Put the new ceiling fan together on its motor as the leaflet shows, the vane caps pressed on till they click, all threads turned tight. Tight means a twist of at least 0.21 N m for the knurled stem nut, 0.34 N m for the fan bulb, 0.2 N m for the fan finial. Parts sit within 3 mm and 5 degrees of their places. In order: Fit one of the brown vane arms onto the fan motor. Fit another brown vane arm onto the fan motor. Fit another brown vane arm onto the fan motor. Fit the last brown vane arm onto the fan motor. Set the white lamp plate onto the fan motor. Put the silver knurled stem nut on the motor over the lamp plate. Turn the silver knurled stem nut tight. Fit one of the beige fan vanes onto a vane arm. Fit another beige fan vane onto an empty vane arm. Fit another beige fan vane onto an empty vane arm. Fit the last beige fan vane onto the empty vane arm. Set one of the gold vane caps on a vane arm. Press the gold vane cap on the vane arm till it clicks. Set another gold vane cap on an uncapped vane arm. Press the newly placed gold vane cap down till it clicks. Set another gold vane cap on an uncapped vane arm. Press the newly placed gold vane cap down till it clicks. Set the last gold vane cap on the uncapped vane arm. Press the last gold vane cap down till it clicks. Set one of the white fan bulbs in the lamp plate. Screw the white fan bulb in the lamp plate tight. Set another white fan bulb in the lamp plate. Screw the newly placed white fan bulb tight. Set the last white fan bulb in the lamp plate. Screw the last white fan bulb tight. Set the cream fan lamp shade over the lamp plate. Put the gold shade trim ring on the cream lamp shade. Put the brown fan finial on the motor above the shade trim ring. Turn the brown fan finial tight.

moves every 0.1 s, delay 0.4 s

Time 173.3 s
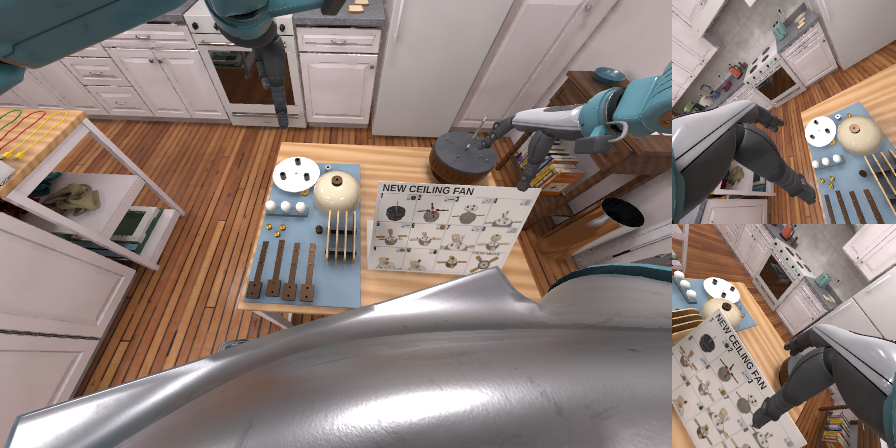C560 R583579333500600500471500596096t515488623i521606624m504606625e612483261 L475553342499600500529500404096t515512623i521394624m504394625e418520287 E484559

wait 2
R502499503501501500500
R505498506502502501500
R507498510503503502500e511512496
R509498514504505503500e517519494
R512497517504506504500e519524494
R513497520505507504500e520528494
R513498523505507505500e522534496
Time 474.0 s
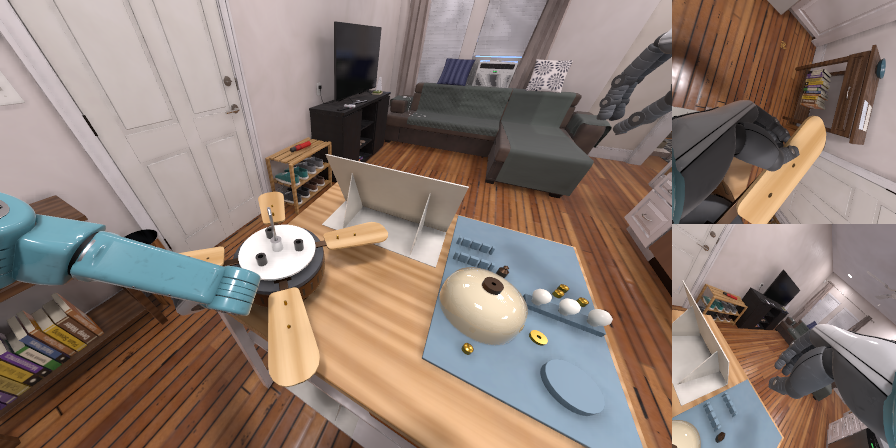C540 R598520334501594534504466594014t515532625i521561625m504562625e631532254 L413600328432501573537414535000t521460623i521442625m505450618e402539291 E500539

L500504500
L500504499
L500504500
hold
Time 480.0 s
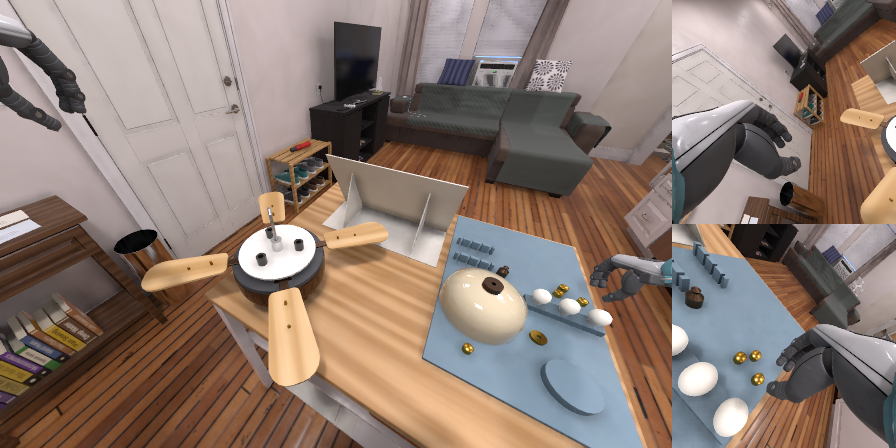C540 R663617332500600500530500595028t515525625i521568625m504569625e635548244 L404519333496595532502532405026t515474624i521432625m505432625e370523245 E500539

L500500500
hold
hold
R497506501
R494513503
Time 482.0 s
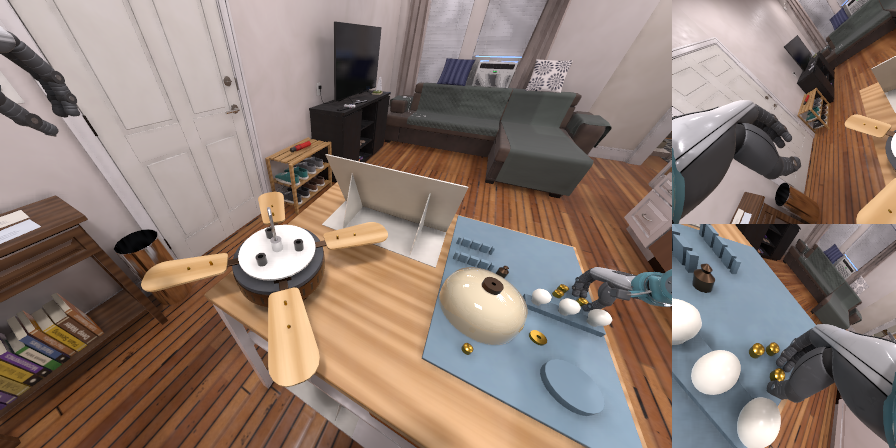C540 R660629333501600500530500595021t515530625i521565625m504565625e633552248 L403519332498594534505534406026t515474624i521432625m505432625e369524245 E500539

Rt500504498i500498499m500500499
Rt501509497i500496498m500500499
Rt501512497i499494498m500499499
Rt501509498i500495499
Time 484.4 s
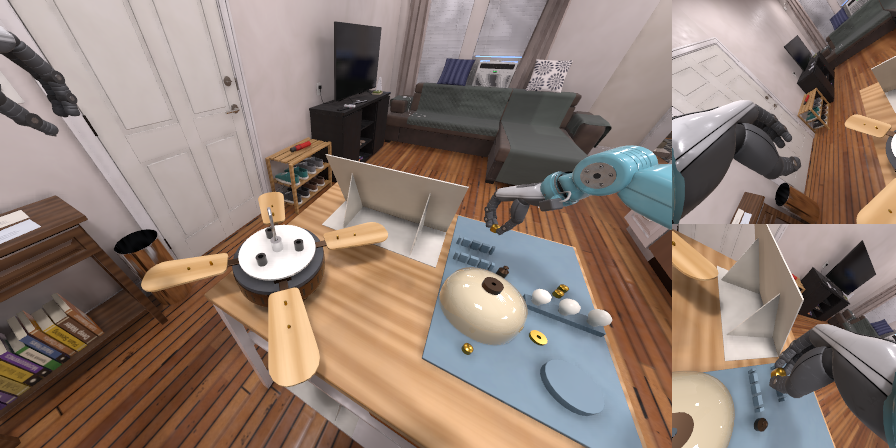C540 R595587356500600500473500596013t515534624i521562625m504562625e626545265 L403519332498594534505534406026t515474624i521432625m505432625e369524245 E500539

R437500478500487501500m501497499e488500518
R436501479500487500500e484502522
R436499479500487500500e479501526
R437500478500487501500e476502527
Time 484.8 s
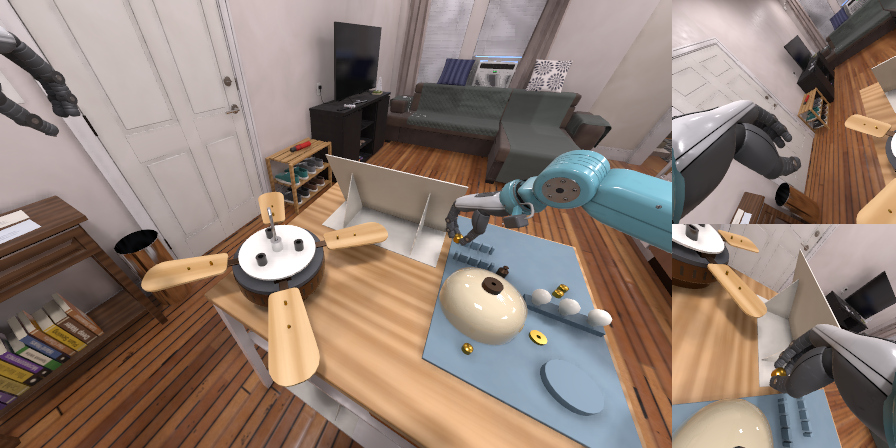C540 R565587345500600500453500588012t515534624i522561625m504561625e624545269 L403519332498594534505534406026t515474624i521432625m505432625e369524245 E500539

R437500479500487501500e473501528
R437500479500487500500
R437500478500487500500 L500500500
R437499478500487501500
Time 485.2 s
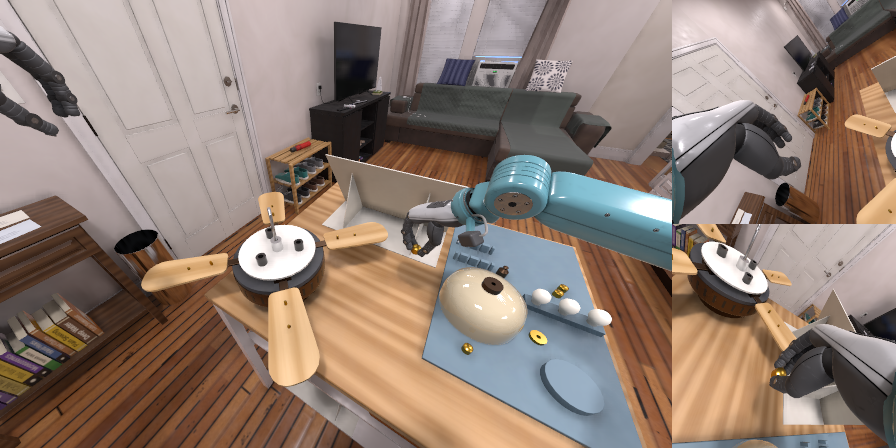C540 R538587335500600501437499578012t515534624i522561625m504562625e616546279 L403519332498594534505534406026t515474624i521432625m505432625e369524245 E500539

R437499478499487501500
R437500479500487500500e452498524
R437500479500487500500e449497521
R441499480500488501500e450498516
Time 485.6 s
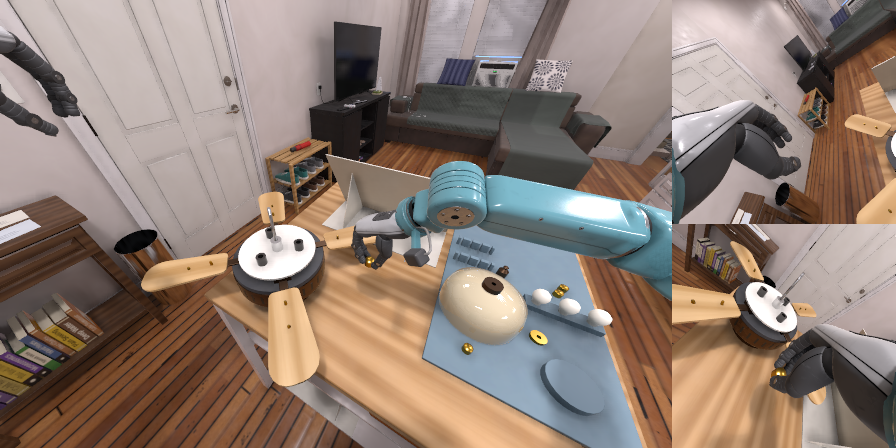C540 R511587326500600501423499564012t515534624i522561625m504562625e600546292 L403519332498594534505534406026t515474624i521432625m505432625e369524245 E500539

R448502481500489501500
R465507487500493501500
R481512494500496500500
R493510498
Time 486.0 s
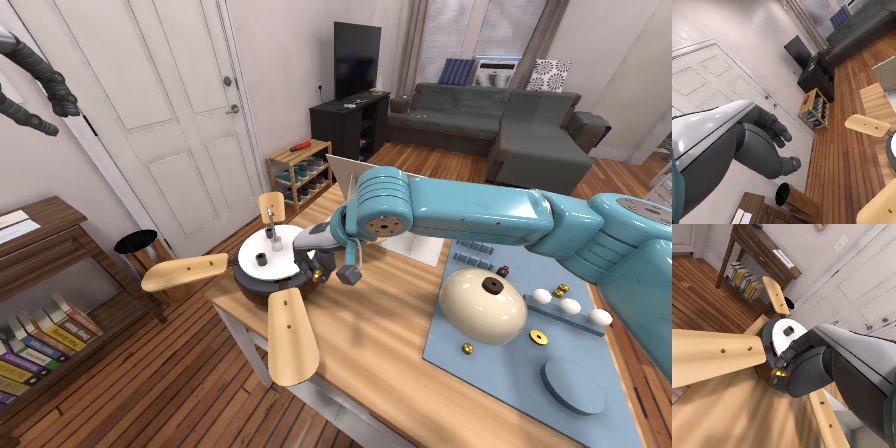C540 R484587317500600500413500549012t515534624i522561625m504562625e578546301 L403519332498594534505534406026t515474624i521432625m505432625e370524245 E500539

hold
hold
hold
hold
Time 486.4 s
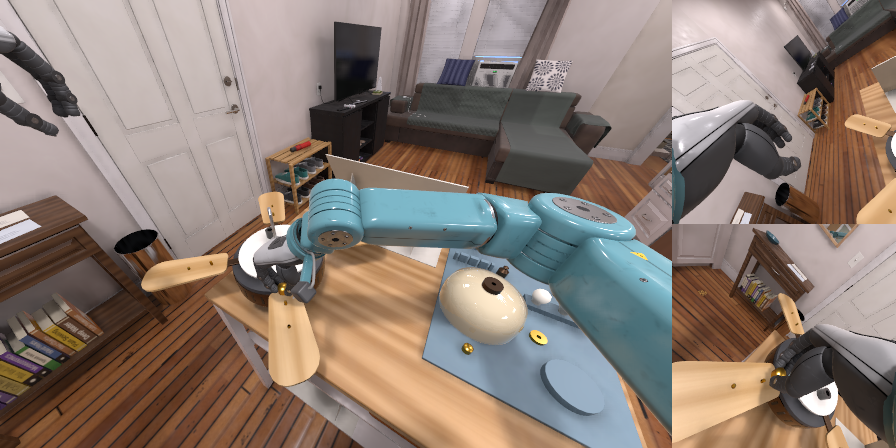C540 R474591313500600500409500542012t515534624i522561625m504562625e569548302 L403519332498594534505534406026t515474624i521432625m505432625e369524244 E500539

R500501500
R501503500
R501504499
R501505499
R501506499
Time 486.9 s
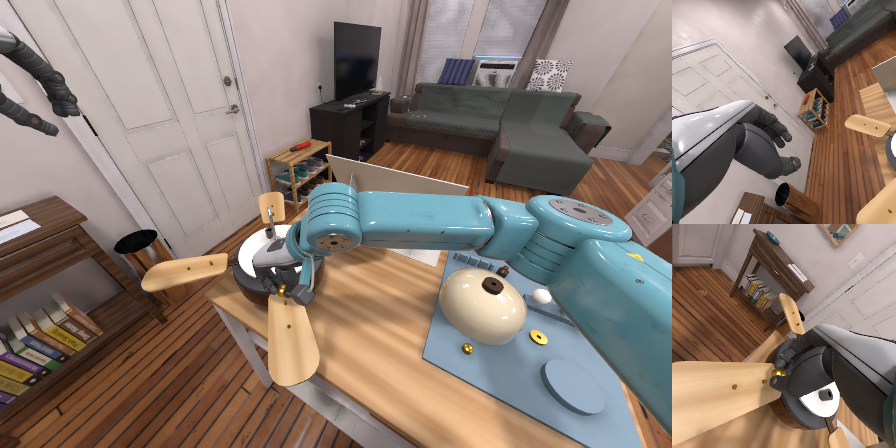C540 R474591313500600500409500542012t515534624i522561625m504562625e569548302 L403519332498594534505534406026t515474624i521432625m505432625e369524245 E500539

R500506499
R500505500
R500505500
R500505500
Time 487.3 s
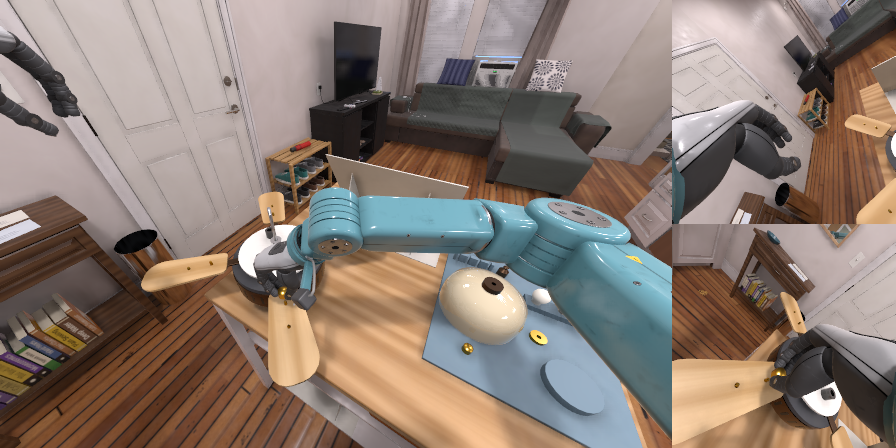C540 R475593312500600500409500542012t515534624i522561625m504562625e570549302 L403519332498594534505534406026t515474624i521432625m505432625e369524245 E500539

R500505500
R500506500
R500506500
R500505500
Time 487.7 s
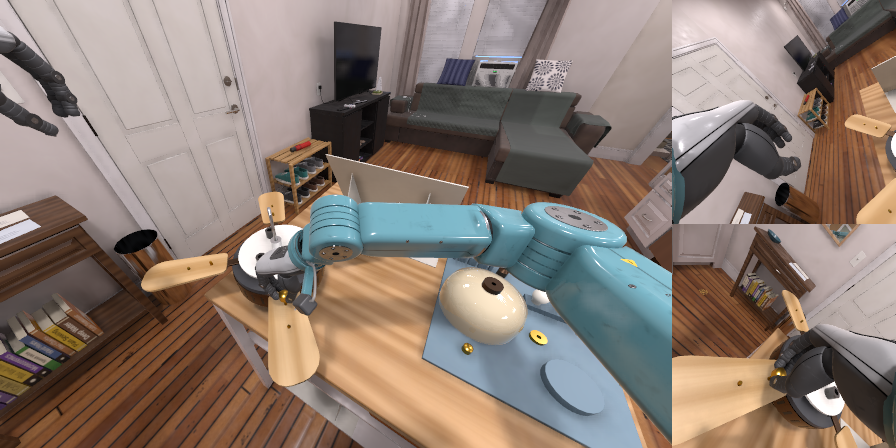C540 R475595312500600500409500542012t515534624i522561625m504562625e570551302 L403519332498594534505534406026t515474624i521432625m505432625e369524245 E500539

R500505500
R500505500
R500505500
R500504500
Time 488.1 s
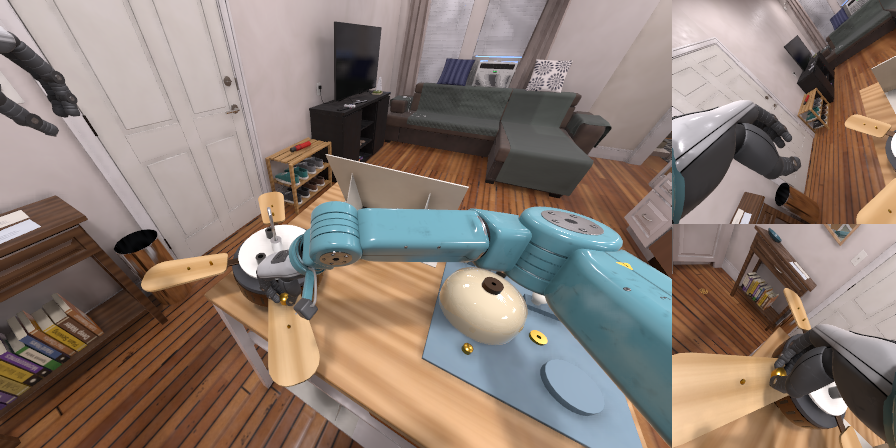C540 R474598312500600500409500542012t515534624i522561625m504562625e570552301 L403519332498594534505534406026t515474624i521432625m505432625e369524245 E500539

hold
hold
hold
hold
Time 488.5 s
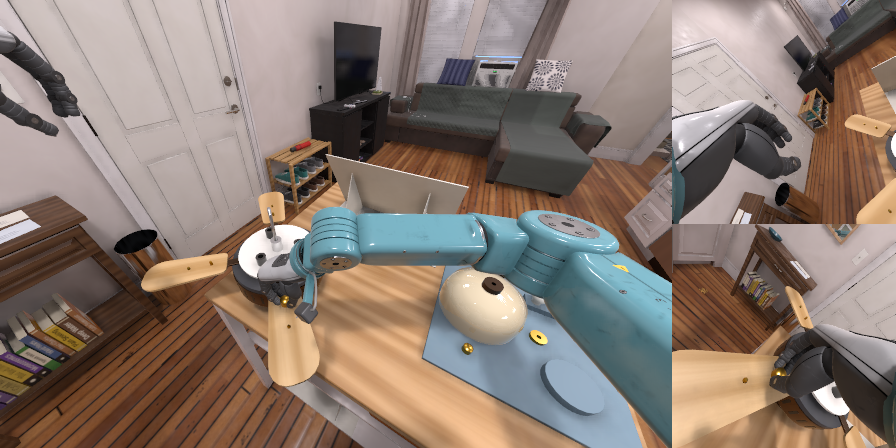C540 R474600312500600500409500542012t515534624i522561625m504562625e570553301 L403519332498594534505534406026t515474624i521432625m505432625e369524245 E500539

hold
Rt500505499i499497499m500498499
Rt500501500i500499500m500499500
Rt500499500i500501500m500501500
Rt500499500i500502500m500502500
Rt500498500i500503500m500503500
Rt500497500i500503500m500503500
hold
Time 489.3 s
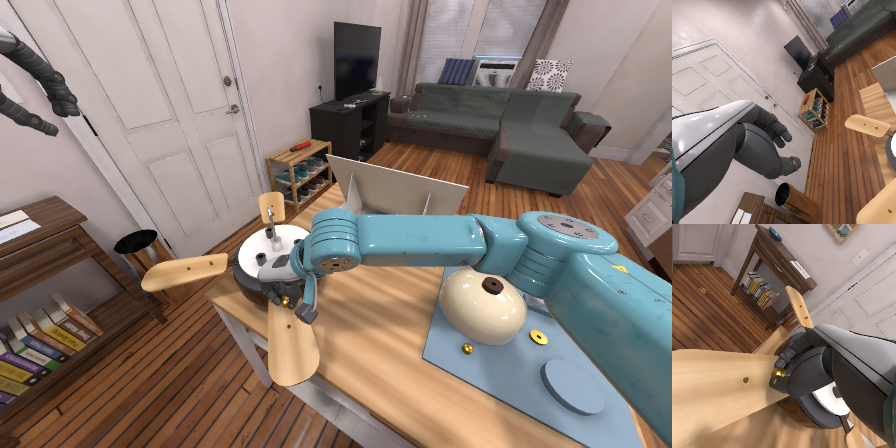C540 R474600312500600500409500542014t515533625i521561625m504562625e570554301 L403519332498594534505534406026t515474624i521432625m505432625e369524245 E500539

Rt500497500m500501500
hold
Rt500498500
R500499500
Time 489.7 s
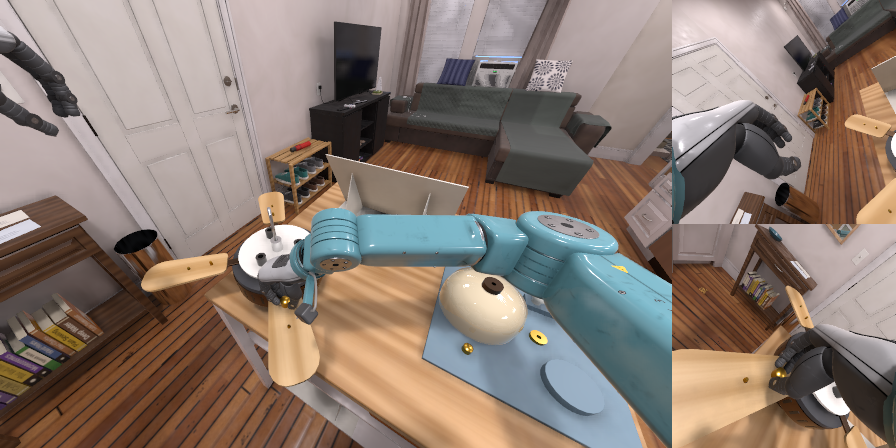C540 R474600312500600500409500542018t515531625i522564625m504565625e570554301 L403519332498594534505534406026t515474624i521432625m505432625e369524245 E500539

R500496500
R500492500
R500490501
R500491501
R500495501
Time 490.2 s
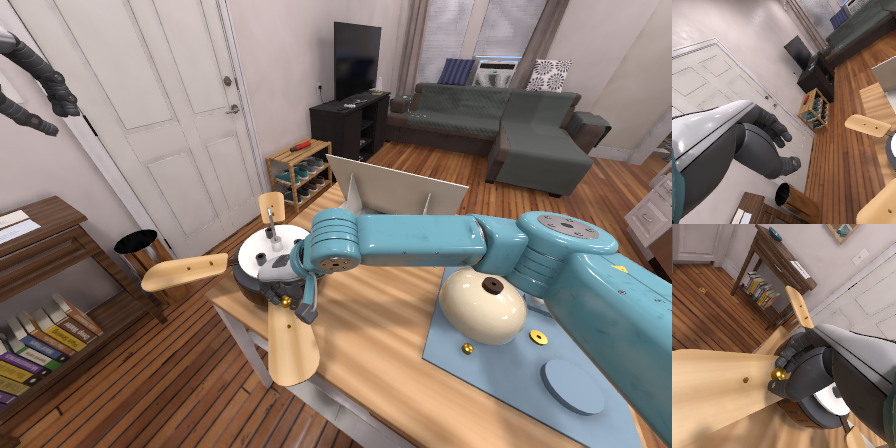C540 R474600312500600500409500542022t515528625i522565625m504566625e570553301 L403519332498594534505534406026t515474624i521432625m505432625e369524245 E500539

hold
R500499500499500500500
hold
R500500500
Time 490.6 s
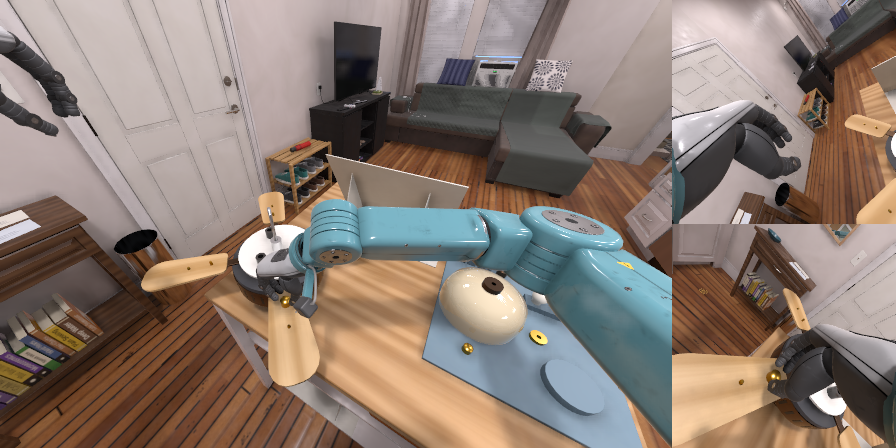C540 R475596313500600500409500542023t515528625i522565625m504566625e570552302 L403519332498594534505534406026t515474624i521432625m505432625e369524245 E500539

hold
hold
Rt500506500i499495500m500496500
hold
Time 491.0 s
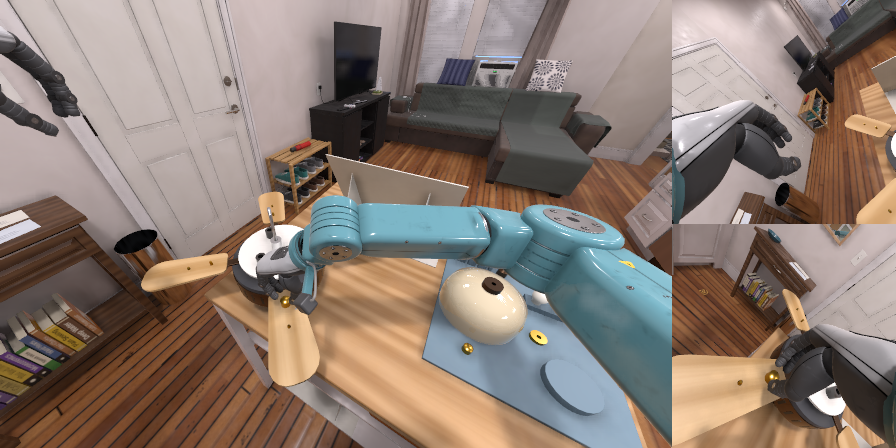C540 R475596313500600499409500542023t515528625i522565625m504566625e570551302 L403519332498594534505534406026t515474624i521432625m505432625e369524245 E500539

Rm500496500
Rt500505500i500495500m500496500
Rt500505500i500495500m500496500
Rt500504500m500496500
Rt500503499m500499500
R500502500t501513496i500491497m500496499
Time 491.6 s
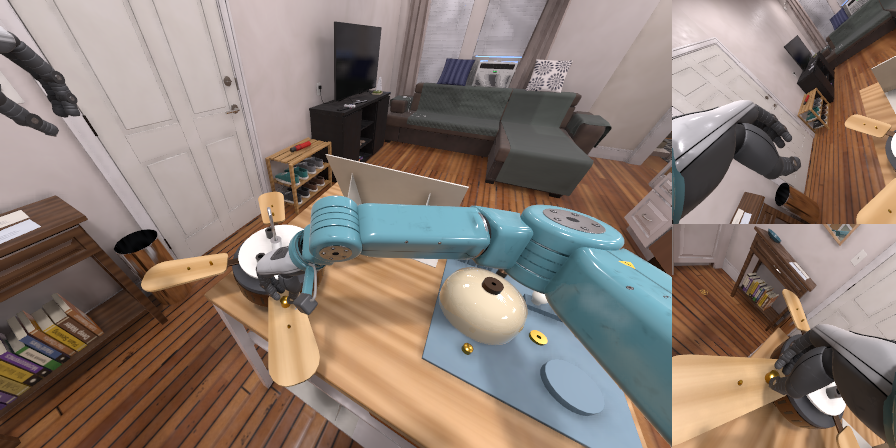C540 R475596313500600499409500542013t515534625i521560625m504562625e570551302 L403519332498594534505534406026t515474624i521432625m505432625e369524245 E500539

R500505500t500503499i500498499m500499500
R500507500t500498501i500501501m500498501
R501508500i500503501m500500501
R501511500i500504502
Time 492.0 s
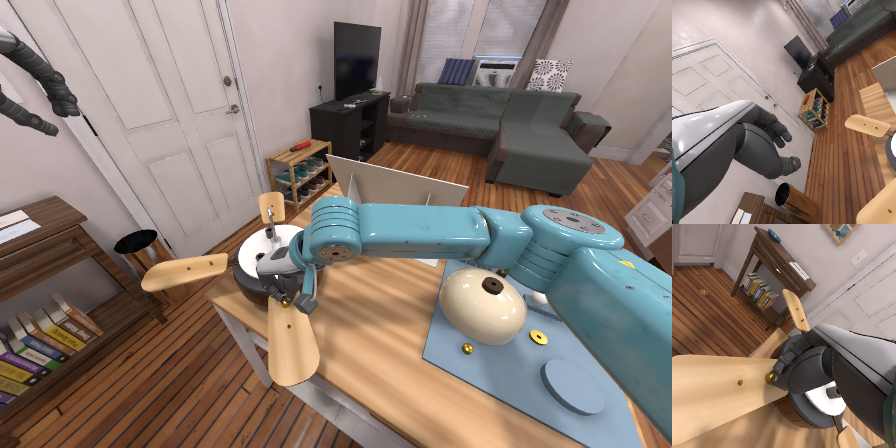C540 R475596313500600499409500542004t515538624i521556625m504558625e570551302 L403519332498594534505534406026t515474624i521432625m505432625e369524245 E500539

R501514500i501505501
R502515500t500499500
R502516499
R503517499i500499500
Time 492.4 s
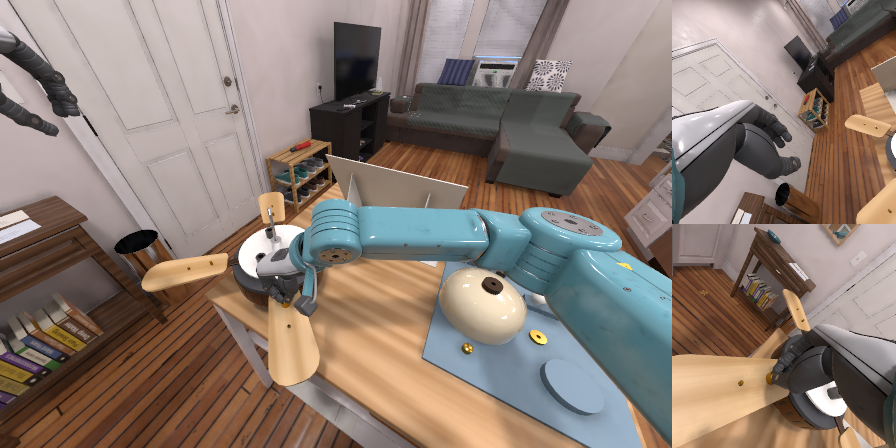C540 R474597313499600500409499542001t515539624i521552624m504556625e570553302 L403519332498594534505534406026t515474624i521432625m505432625e369524245 E500539

R503518499m500502503
R503519499t500503499m500504503
Rt500508498i499496499m500502502
hold
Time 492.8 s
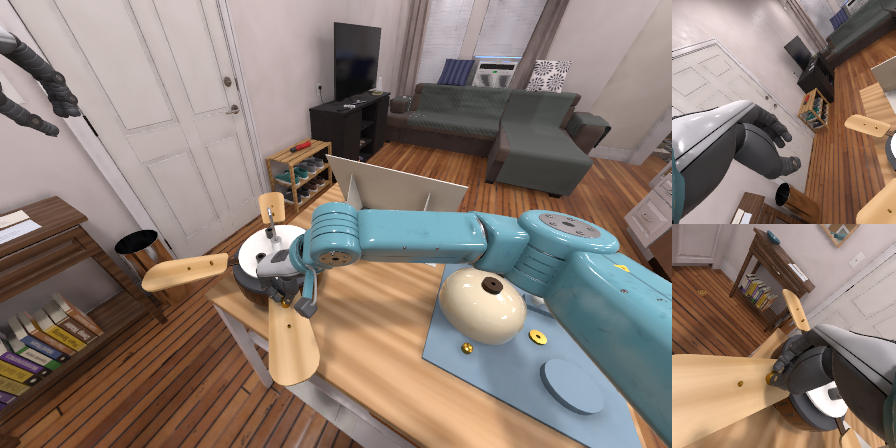C540 R474598314498600501409498542004t515536625i522557625m504554623e570553302 L403519332498594534505534406026t515474624i521432625m505432625e369524245 E500539

hold
Ri500498499
hold
R503513499t500505498i500499499m500502502
R503504499t500498500i500505500m500507503
R510497500499501499500t500490500i500511500m500511502
R522492503499503499500t499487500i500512500m500512502
R538491506500506500500i500510500m500509501
R552494507500508500500t500494500
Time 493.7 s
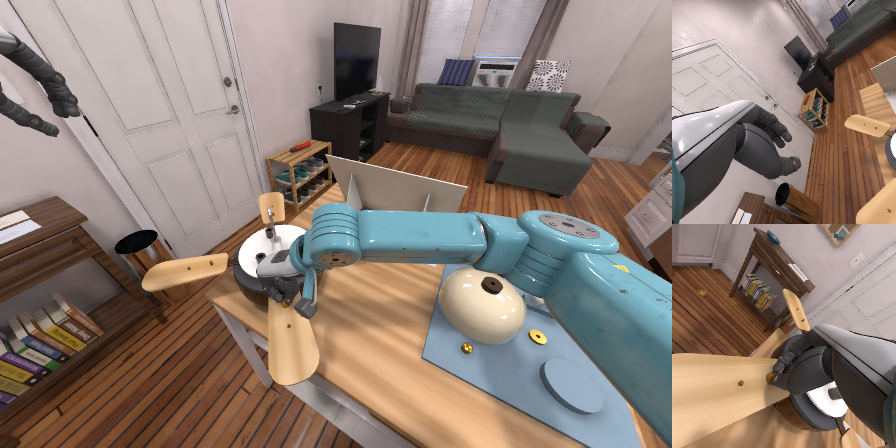C540 R474598313499600501409499542003t516538624i521556625m504556623e570553302 L403519332498594534505534406026t515474624i521432625m505432625e369524245 E500539

R561498508500509499500i500501500m500501500e554495482
R564499509500509499500e555494477
R564499509499509499500e553495472
R564500509499509499500e550496467
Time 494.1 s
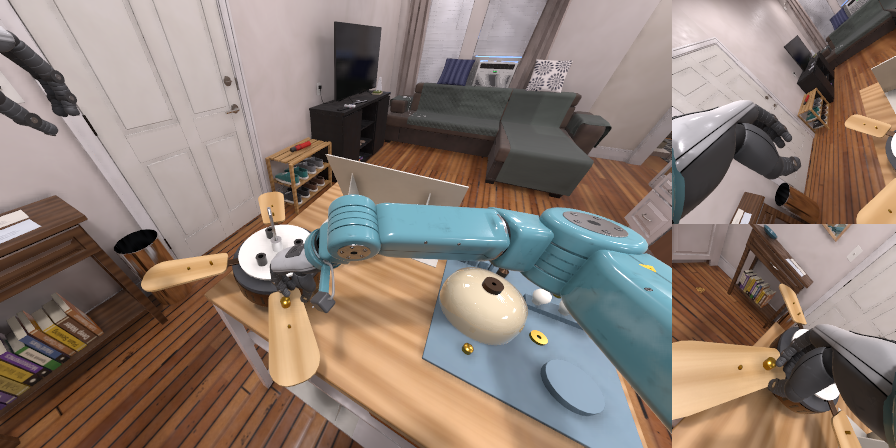C540 R486595314499600500412499547027t515526624i521569625m504568625e583552299 L403519332498594534505534406026t515474624i521432625m505432625e369524245 E500539

R564500509500509499500e547495463
R564500509500509500500
R564500509499509500500
R564499509500509499500
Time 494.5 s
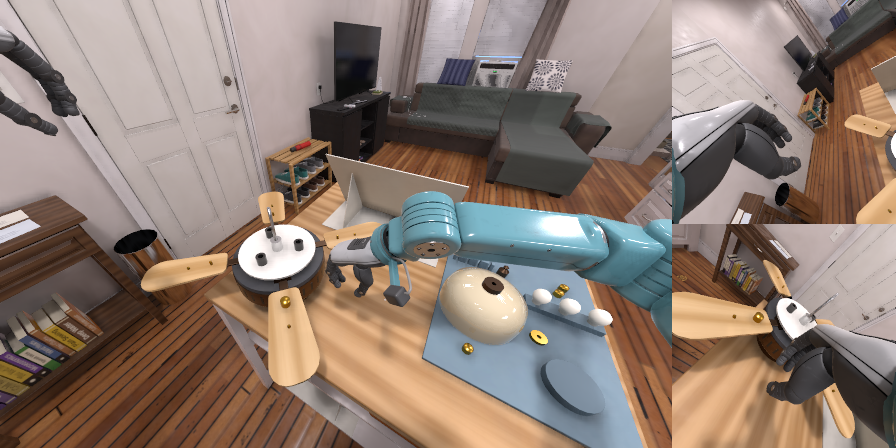C540 R513594318500600500419500559029t515525624i521569625m504569625e607550287 L403519332498594534505534406026t515474624i521432625m505432625e369524244 E500539

R564499509500509499500
R564499509500509499500
R564500509500510499500
R564500509499510499500
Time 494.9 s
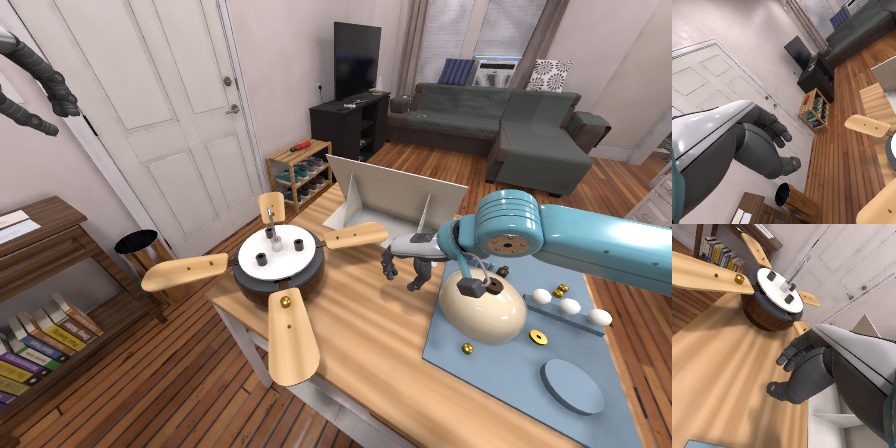C540 R540594322500600500428500569029t515525624i521569625m504569625e623548269 L403519332498594534505534406026t515474624i521432625m505432625e369524244 E500539

R564500509499509499500
R564499509500509499500
R564500509500509500500
R564502509500509500500
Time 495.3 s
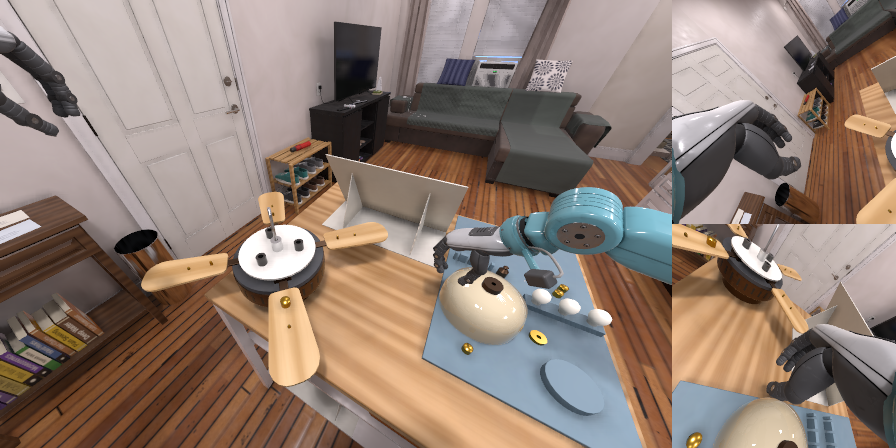C540 R564594326501600500437500577029t515525624i521569625m504569625e631546256 L403519332498594534505534406026t515474624i521432625m505432625e369524245 E500539

R563507509500510499500
R562513509500510499500
R561518508500510499500
R560523508500509499500
